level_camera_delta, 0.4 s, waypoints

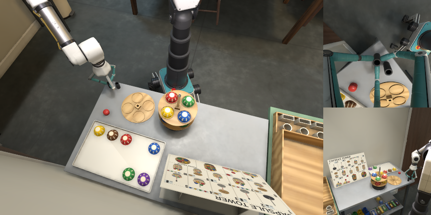R -299 872 533, 0 100 0, 100 0 10, 19, tips 0 -16 168, 13 8 168, -14 8 168. Base. Camera 879, -1 91 41, 100 1 0

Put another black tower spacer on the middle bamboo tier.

R500494499500500500483t500506496i492495495m508496495
